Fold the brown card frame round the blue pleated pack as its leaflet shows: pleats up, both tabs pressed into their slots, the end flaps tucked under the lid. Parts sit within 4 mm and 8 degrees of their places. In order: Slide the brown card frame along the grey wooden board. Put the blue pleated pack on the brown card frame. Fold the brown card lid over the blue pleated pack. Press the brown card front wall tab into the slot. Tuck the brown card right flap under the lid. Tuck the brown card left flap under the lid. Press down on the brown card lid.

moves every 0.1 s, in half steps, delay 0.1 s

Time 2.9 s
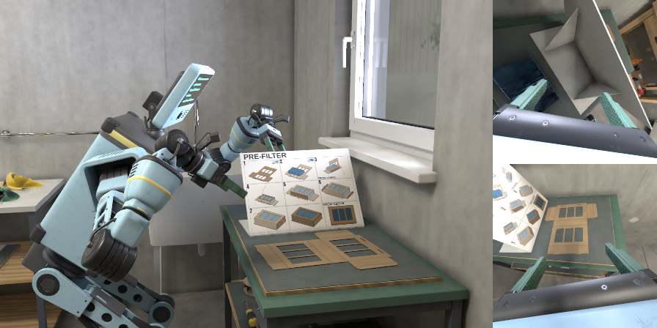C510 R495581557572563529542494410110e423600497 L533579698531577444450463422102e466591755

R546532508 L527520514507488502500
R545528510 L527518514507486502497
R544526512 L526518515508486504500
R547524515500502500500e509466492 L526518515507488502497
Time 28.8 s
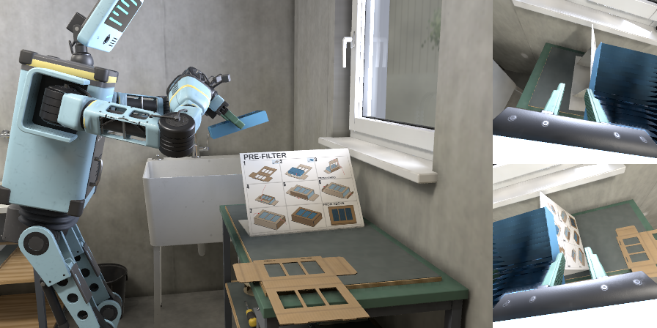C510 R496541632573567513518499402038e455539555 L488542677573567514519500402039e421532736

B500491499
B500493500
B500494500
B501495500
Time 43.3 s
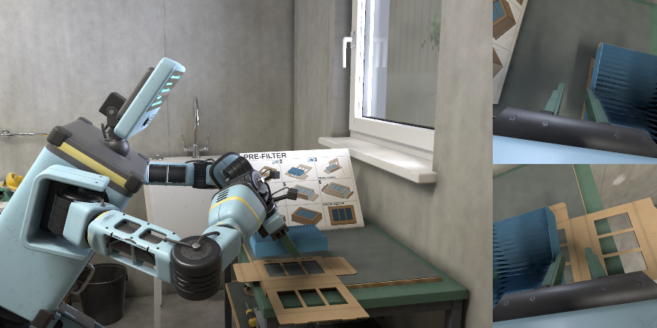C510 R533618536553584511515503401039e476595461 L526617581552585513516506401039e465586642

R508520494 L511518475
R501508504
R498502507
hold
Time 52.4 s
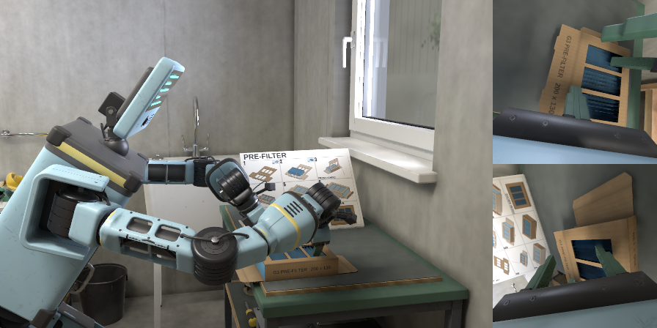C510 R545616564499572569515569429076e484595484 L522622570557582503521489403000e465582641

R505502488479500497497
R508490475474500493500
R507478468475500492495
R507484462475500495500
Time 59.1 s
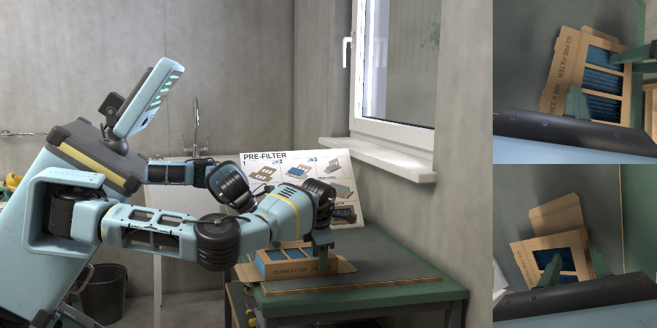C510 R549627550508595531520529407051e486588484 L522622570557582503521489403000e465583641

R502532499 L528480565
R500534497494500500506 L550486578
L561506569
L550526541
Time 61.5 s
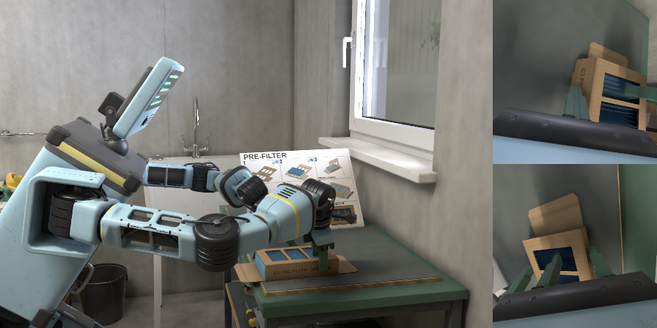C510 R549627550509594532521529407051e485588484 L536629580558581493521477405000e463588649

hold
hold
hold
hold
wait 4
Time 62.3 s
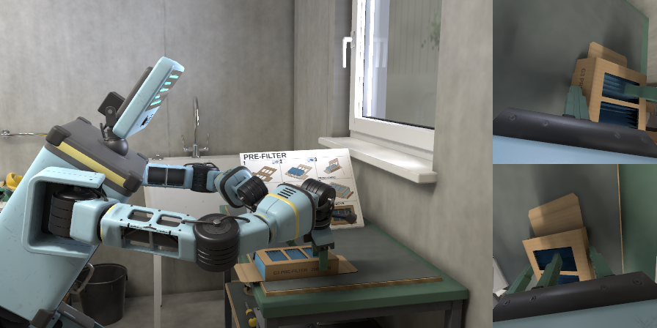C510 R549627550509594532521529407051e485588484 L536629580558581493520477405000e463588649

hold
hold
hold
hold
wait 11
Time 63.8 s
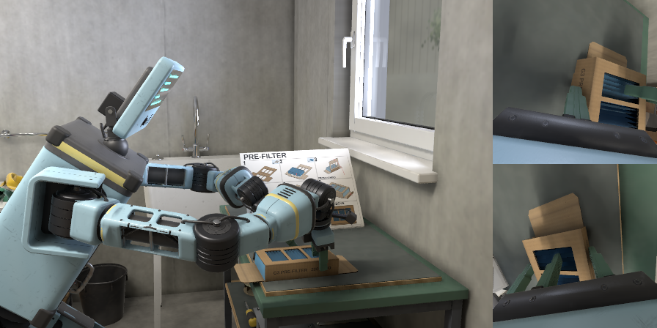C510 R549627550509594532521529407051e485588484 L537629580558581493520477405000e463588649

hold
hold
hold
hold
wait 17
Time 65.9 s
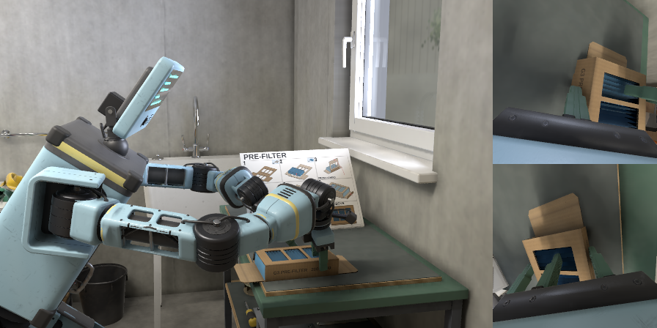C510 R549627550509594532521529407051e485588484 L537629580558581493520477405000e463588649

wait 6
L502496490
L501494492
L502492490
L501492489
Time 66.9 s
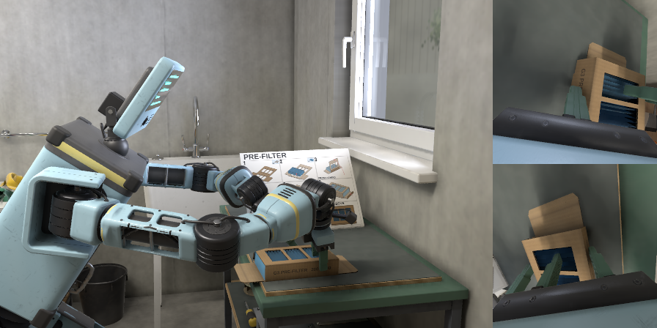C510 R549627550509594532521529407051e485588484 L537628580559581493520477405000e462588649

L502492487
L503496485
L503498485
R500532503494500502506
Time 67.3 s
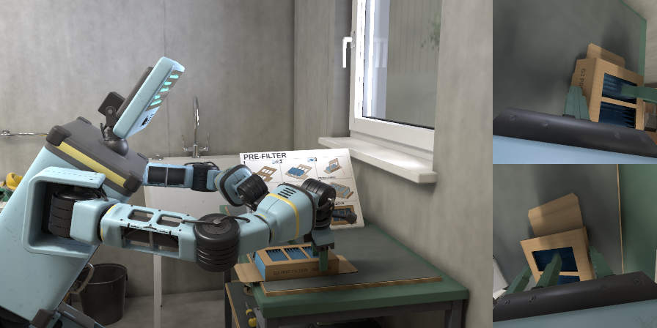C510 R549627549509595531521529407052e485588484 L537627580559581493521477405000e463587648

hold
hold
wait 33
R500532506494500500504 L501500486
L503500485
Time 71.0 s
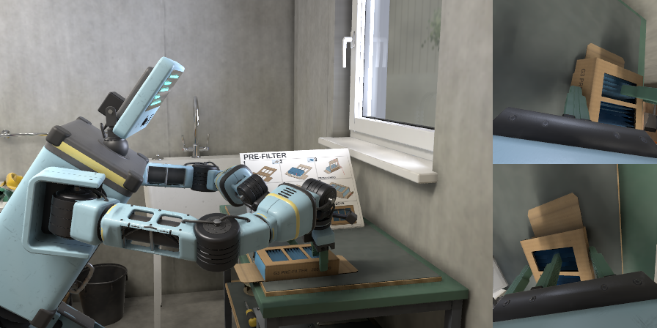C510 R549627549508595531521529407052e485588484 L537627579559581493521477405000e463587648

L503500482
hold
L503498485
L503498485
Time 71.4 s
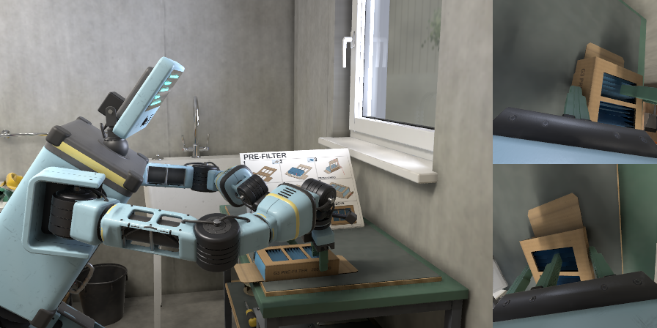C510 R549627549509595531521529407052e485588484 L537627579559581493521477405000e463587647

L503498485
hold
hold
hold
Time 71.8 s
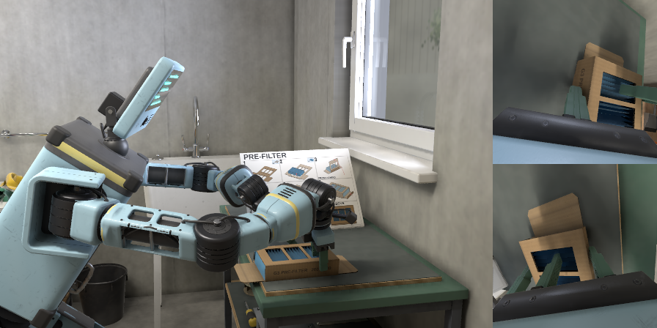C510 R549627549509595531521529407052e485588484 L537627578559581493521477405000e463587647

hold
hold
hold
hold
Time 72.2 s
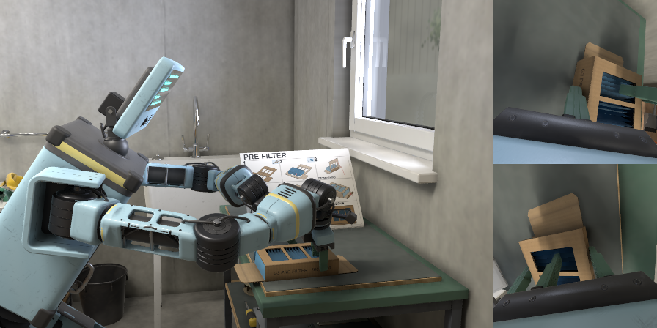C510 R549627549509595531521529407052e485588484 L537627578559581493521477405000e463587647

hold
hold
hold
hold
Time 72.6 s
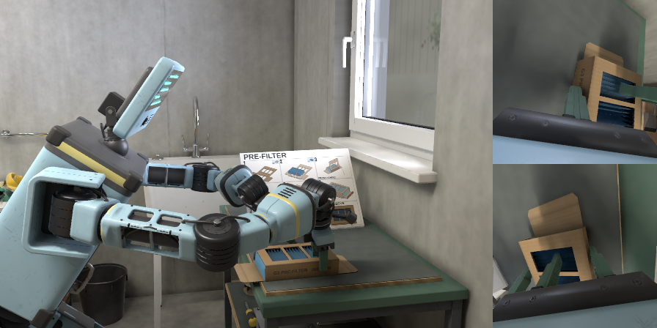C510 R549627549509595531521529407052e485588484 L537627578559581493521477405000e463587647

hold
hold
hold
hold
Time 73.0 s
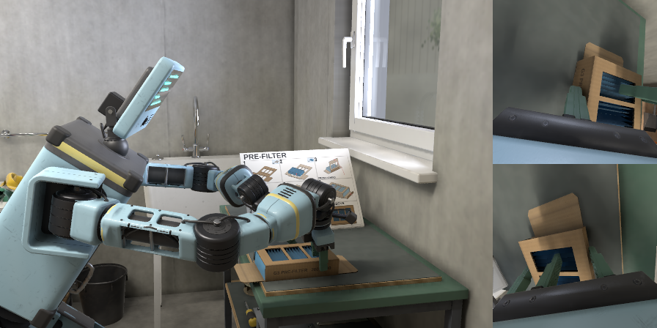C510 R549627549509595531521529407052e485588484 L537627578559581493521477405000e463587647

hold
R500532506496500501490
hold
R498532504493500501495
hold
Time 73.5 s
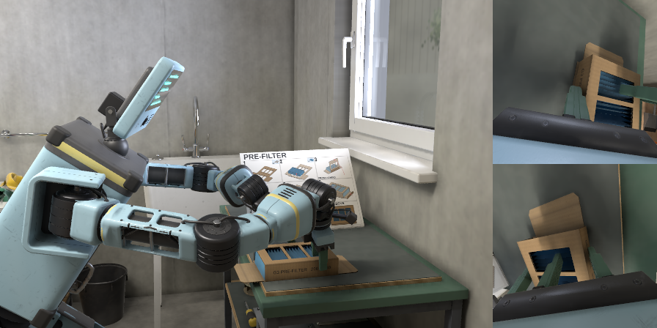C510 R549627550508594532521530407049e485588484 L537627578559581493521477405000e463587647

hold
hold
R500534503493500501506 L502502490
L502504490
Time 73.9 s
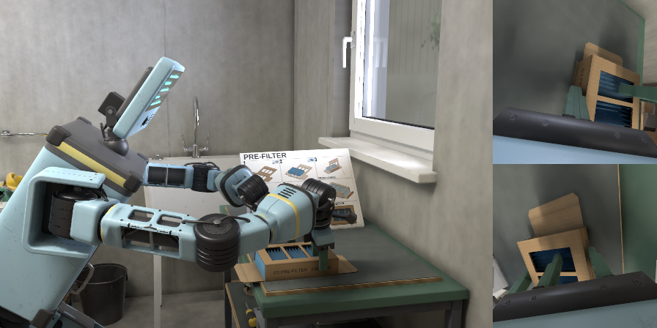C510 R549627550509594532521529407050e485588484 L537627578559580493520477405000e463587647

L502506490
L501506489
hold
L502506487
L501506486
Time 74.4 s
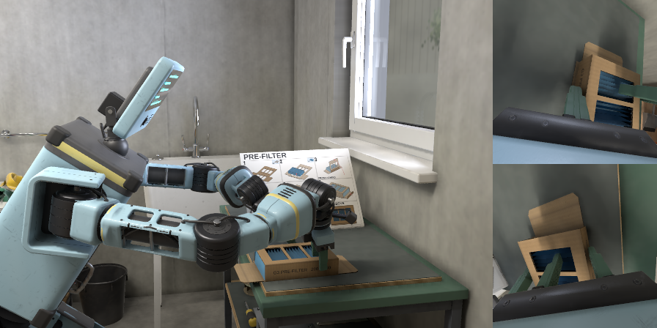C510 R549627550509595532521529407050e485588484 L537627578559580493520476405000e463588647

L501506486
L503506485
R500534506 L503506485
L503506485
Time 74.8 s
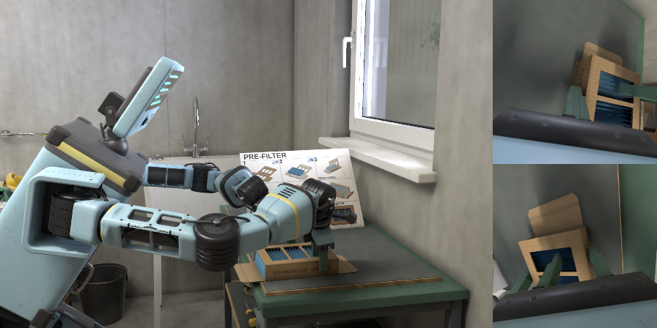C510 R549627550509595531521529407050e485588484 L537628577559580493521477405000e463588646

L503506485
L503508485
L502510487
L501512489
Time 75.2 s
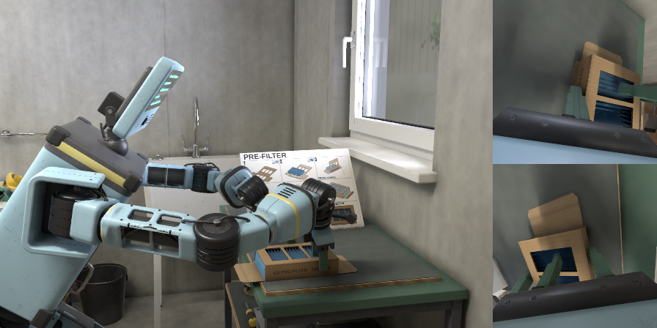C510 R549627550509595531521529407050e485588484 L537628577559580493521477405000e463588646

L501510492
L501510492
L501510492
L501510492
hold
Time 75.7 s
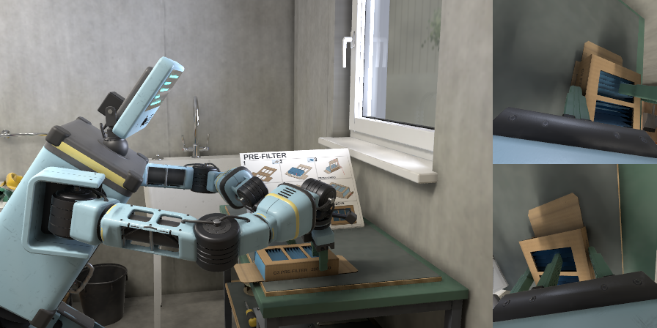C510 R549627550509595531521529407050e486588484 L537628577560580493520476405000e463588647

hold
R500534503 L485498510501502504500
L465482524505502509500e493478532
L441462523506500508500e491470539
L419456513506500508500e491468533
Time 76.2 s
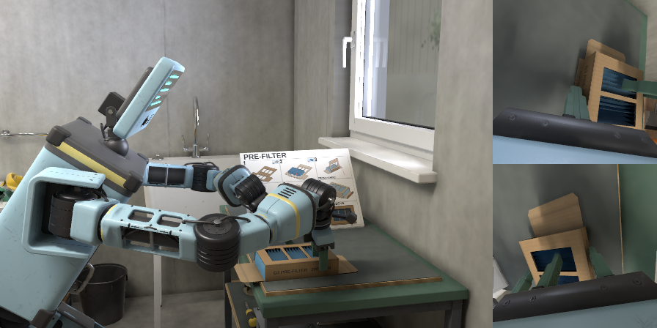C510 R549627550509595531521529407050e485588484 L532625580557582494520479404000e462585652

L408458499506500508500
L403462487506500510500
L404470473506500510500
L407478464508502509500
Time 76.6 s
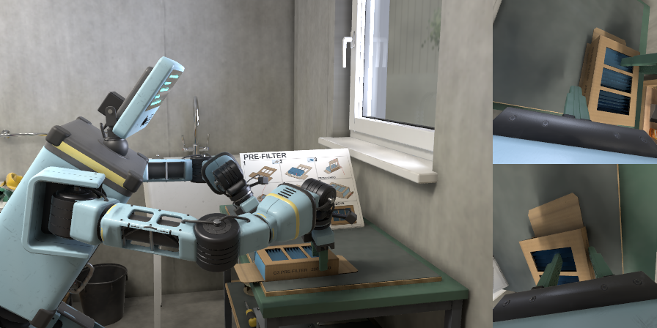C510 R549627550509595531521529407050e485588484 L511616579552585497521484404000e462580654

L411490450508502509500
L422504438508500509500e520486434
L438526427508500509500e519480424
L454548424508500509500e516484413
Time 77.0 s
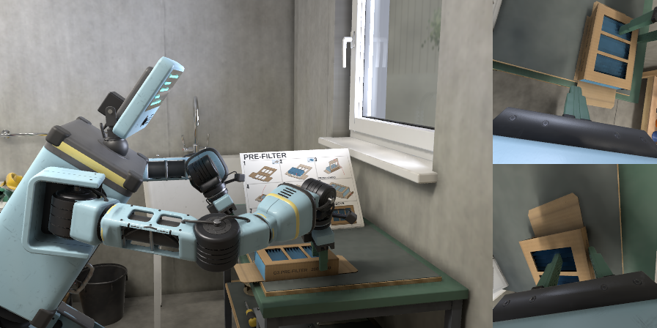C510 R549627550509595531521529407050e486588484 L492615567547588502521491403000e465576641

L475566427506500508500e511508417
L490576432506502508500e507530424
L499564449505502509500
L501546467504502507500
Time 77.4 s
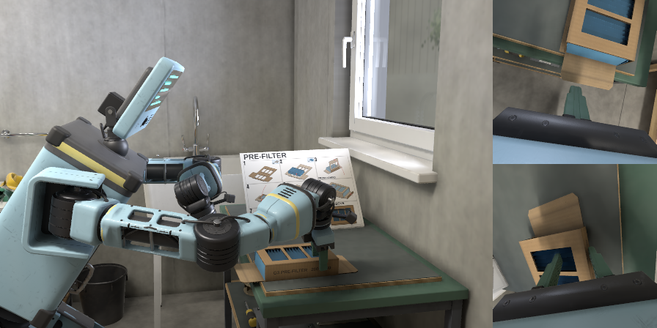C510 R549627550509595531521529407050e486588484 L487629552542590507521497402000e467580625

L504524486504500505500
L503508497501500502500
hold
hold
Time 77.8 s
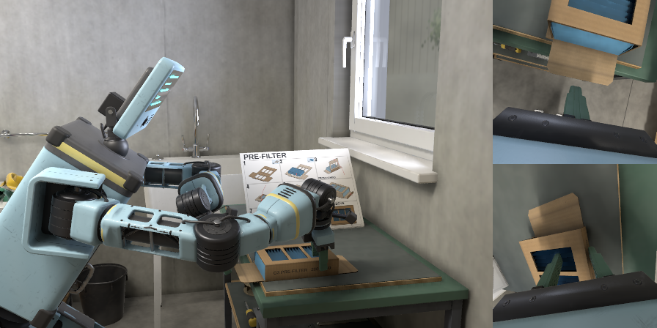C510 R549627550509595531521529407050e486588484 L487633549540591508521500402000e467582622

L503502500
hold
L506504500
hold
L506504500
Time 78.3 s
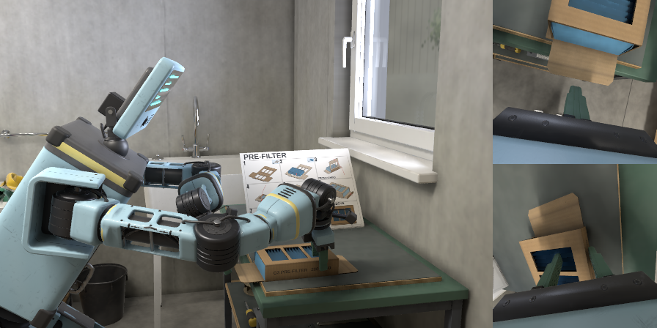C510 R549627550509595531521529407050e486588484 L487633549540591508521500402000e467582622

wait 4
R498534507
R499534508
R498534510
hold
hold
R498534510496500501504
hold
hold
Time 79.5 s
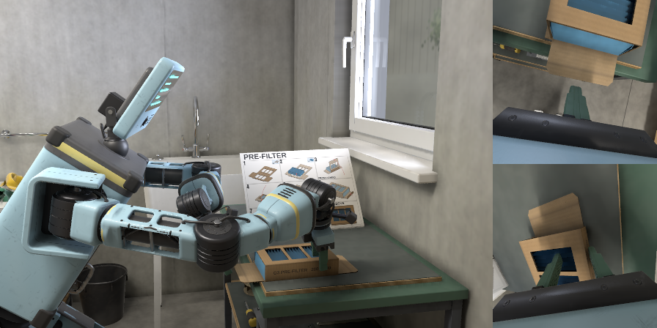C510 R549627550509595531521529407050e486588484 L487633549540591508521500402000e467582622

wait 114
R498534510494500502490
R498534513
hold
R497536515
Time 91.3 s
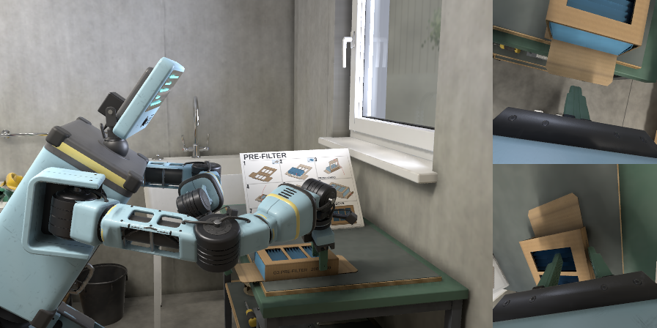C510 R549627550508594532520530407049e486588484 L487633549540591508520500402000e467582622

R496536517
R496538511493500501492
hold
hold
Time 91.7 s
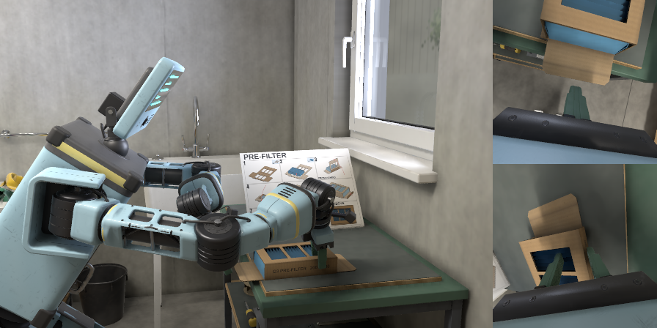C510 R549627552509594532521530407045e486588485 L487633549540591508521500402000e467582622

hold
R498538504493500501504
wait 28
R500536500488498502510
R500534497483496504507
R502532496473496505500
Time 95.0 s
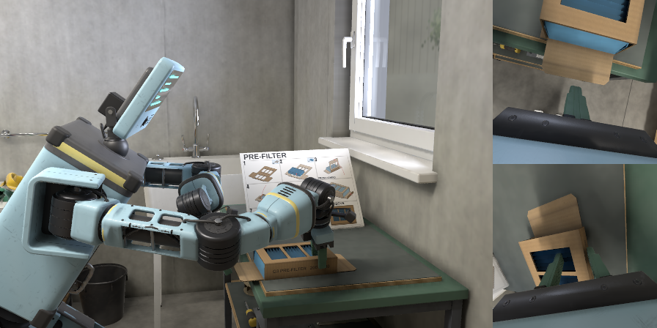C510 R549627551507595529521527406052e486587487 L487633549540591508521500402000e467582622

R500530500464496504500
R500530500460498502500
R498530501462500501489
R497532505473500502500
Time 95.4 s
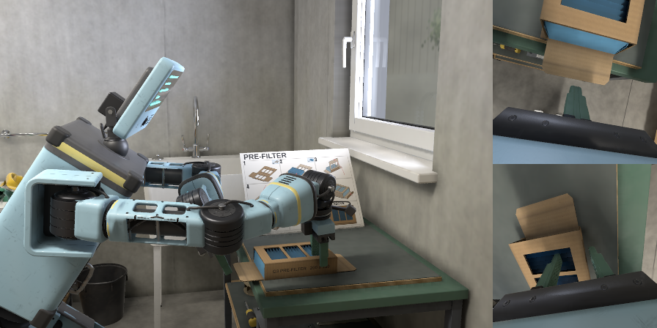C510 R549625551506600507523506403045e488582498 L487633549540591508521500402000e467582622

R498536504484500500492
R498538507
R498538507
hold
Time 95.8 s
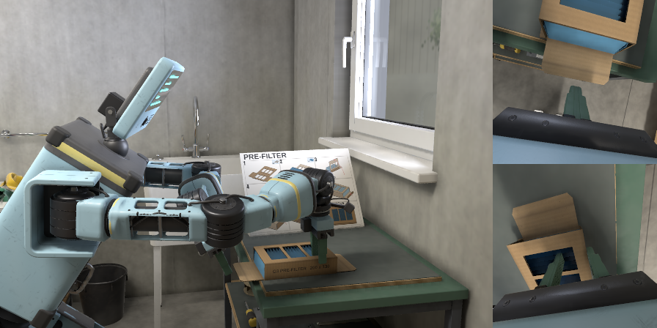C510 R549625551505600504522503403043e488581500 L487633549540591508521500402000e467582622

hold
hold
hold
hold
hold
hold
hold
hold
hold
hold
hold
hold
hold
R496538508492498499504
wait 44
R498540504 L503516510
R498540501 L507530518500498500500
L518528519
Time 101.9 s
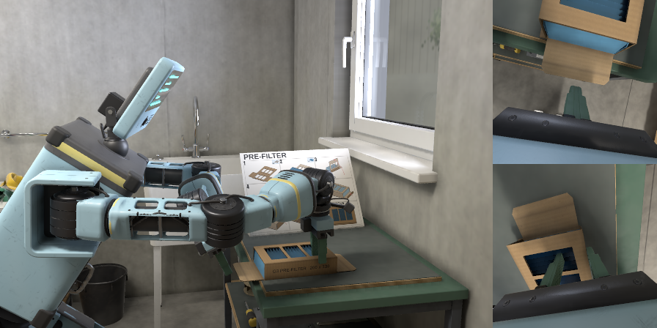C510 R549625551505600504522503403043e488581500 L487635550540591508521500402000e467584624

R498540501 L527514511
L524492506500500506500
L515474503498500510500
L517460504496500511500
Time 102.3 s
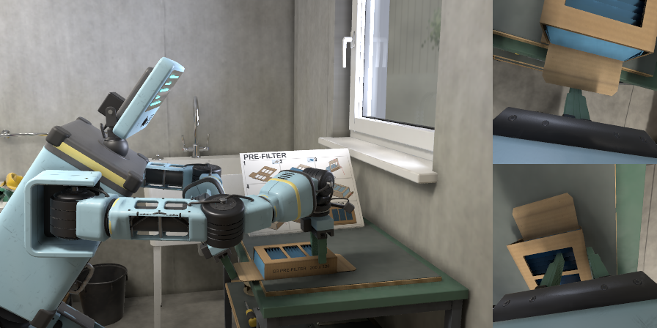C510 R549625551505600504522503403043e488581500 L491636552537592508521500402000e467583625

L522454505496500514500
L529454507496498517500
L535458507497500518500
L539464509496500517500
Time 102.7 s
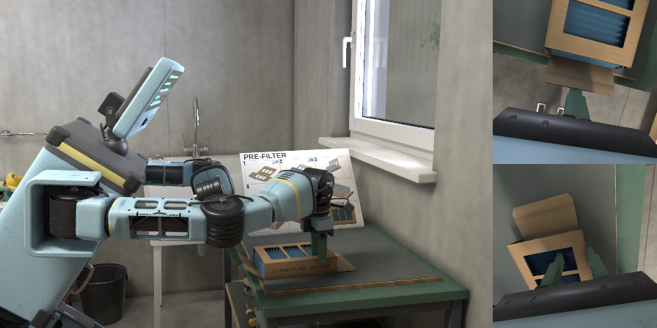C510 R549625551506600505522503403043e488581499 L495626553527596506522500402000e467579626

L542472509498500513500
L542482509500500503500
L539492509502500496500
L533498509502500493500
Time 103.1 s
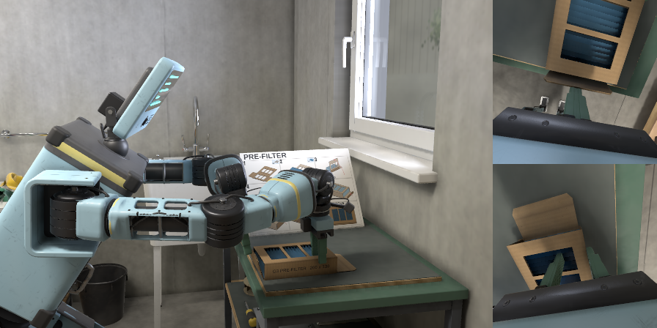C510 R549625551506600504521503402043e488581499 L502621554520598504521500402000e467576625

L526502507500500494500
L521502506
R497540500491496502500 L522504508500498497500
L523506509
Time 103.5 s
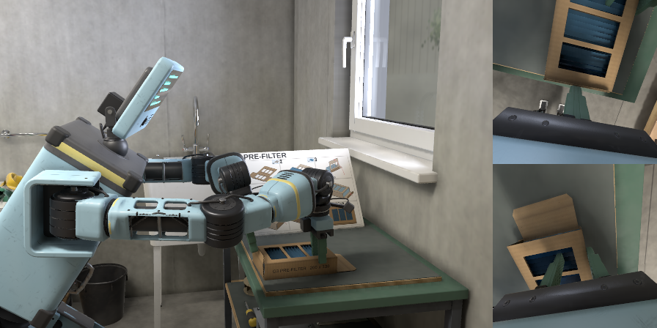C510 R549625551506600505521503402043e488581499 L505620555522597504521500402000e467576625

L523508509
hold
hold
L512512505
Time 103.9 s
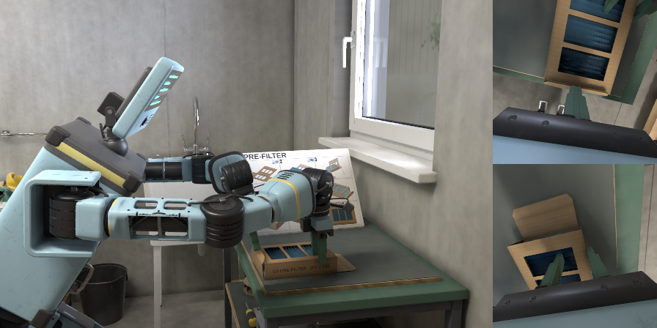C510 R549625551506600505521503402043e488581499 L507619555523597504521499402000e467575625

hold
hold
hold
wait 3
L512512505500500497500
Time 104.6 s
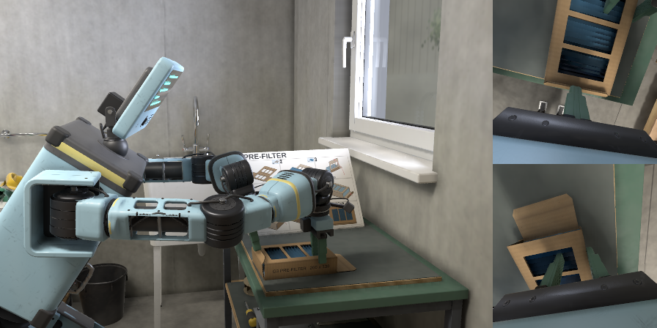C510 R549625551506600505521503402043e488581499 L507619555523597505521500402000e467575625

L515514506502500496500
L512518505
L512522505
L507526505
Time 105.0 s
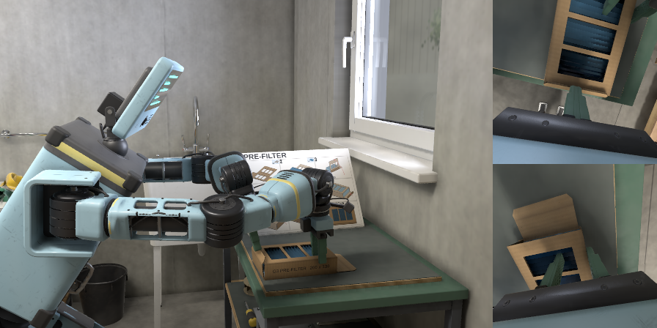C510 R549625551506600505521503402043e488581499 L507619555525597505521500402000e467575625

L503526503
L496528501502498499500
L490526501500498497500
L486524499502500496500
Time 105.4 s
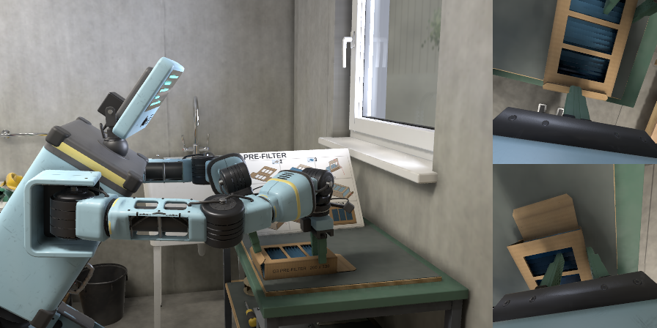C510 R549625551506600505521503402043e488581499 L507621555527596506522500402000e467576625

L486524499503500495500
L487520500502500493500
L489518499502500493500
hold
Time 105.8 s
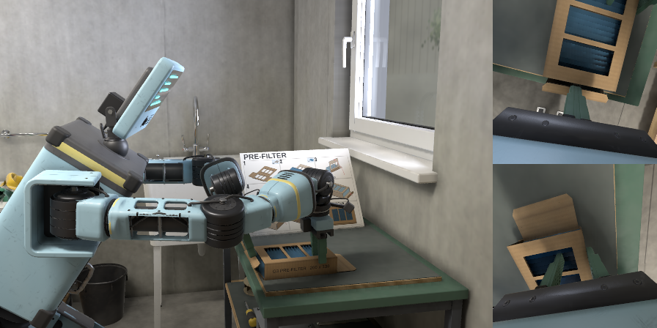C510 R549625551506600505521503402043e488581499 L503624554533594506521499402000e467577626

L500512503
hold
hold
L503508503
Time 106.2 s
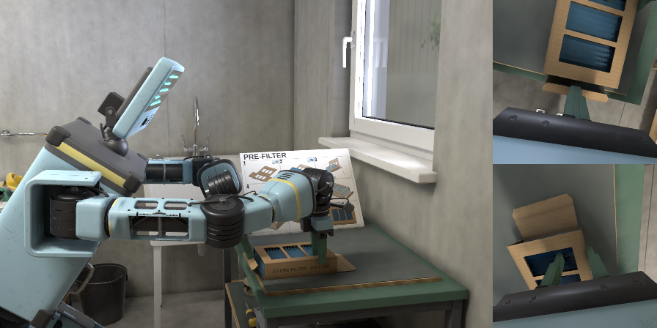C510 R549625551506600504521503402043e488581499 L503624554534594507521500402000e467578626

hold
hold
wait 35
L496516501502500493500
L489524499504500486500
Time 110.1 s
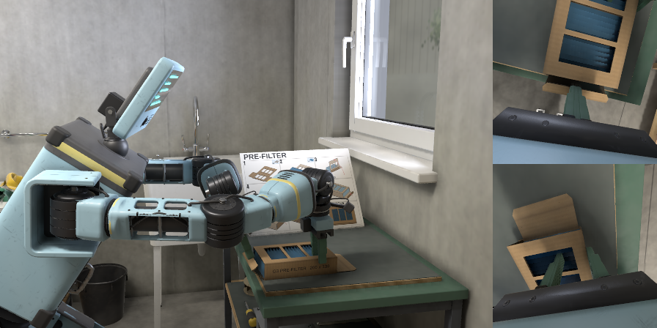C510 R549625551506600504521503402043e488581499 L502625554534594507521500402000e467578626

L486532499505500481500
L489534499505500481500
L493530501504500489500
L496522501
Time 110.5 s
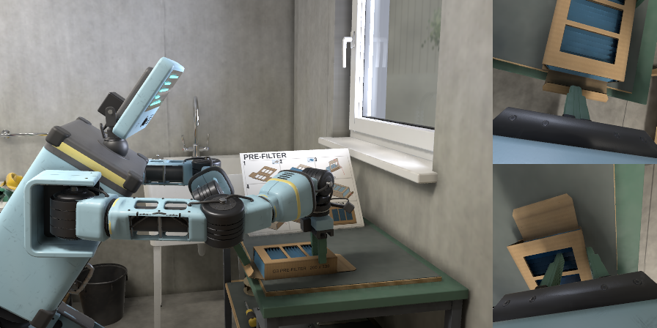C510 R549625551506600504521503402043e488581499 L499630554547588510521500402000e467580626

L494516500500498503500
L492514499500498506500
L489514499498500513500
L489514499496500517500
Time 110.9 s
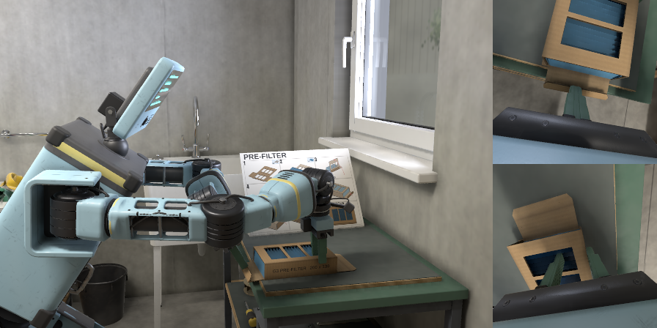C510 R549625551506600504521503402043e488581500 L498631553546588510522500402000e467581625

L496512501497500515500
L500508500497500515500
R497542500 L504498502496500517500
L508488504495500519500
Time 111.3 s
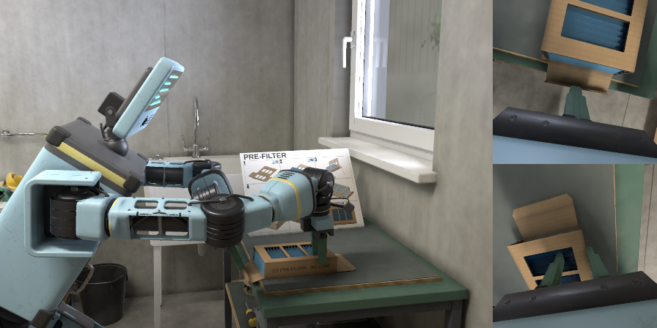C510 R549625551506600504521503402043e488581499 L496631553536593508522500402000e467581626

L514484504497500521500
L517484504495500519500
L519484505496500517500
L519486505496500511500
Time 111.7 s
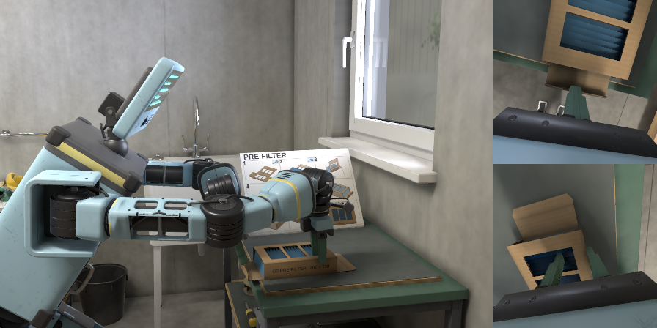C510 R549625551506600504521503402043e488581499 L498627554522597504521500402000e467580626

L521492503
L522496505
L521498503501500502500
L519500505
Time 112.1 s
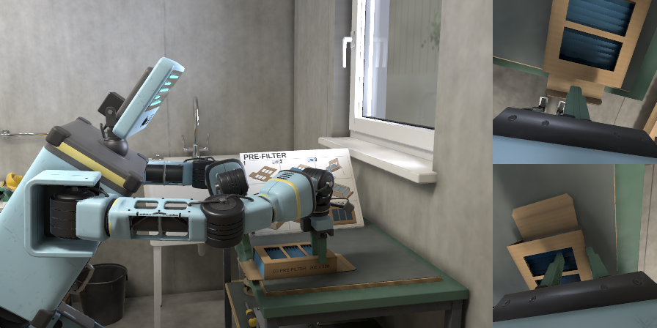C510 R549625551506600504521503402043e488581499 L502625554519598504521499402000e467579625

L519502505
L519502505
hold
hold
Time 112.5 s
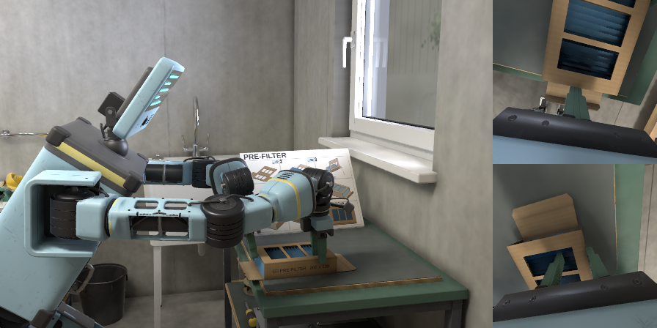C510 R549625551506600504521503402043e488581499 L505625555518598504521500402000e467579625

L493502498
L478502495
L462506493
L455510490e499500508
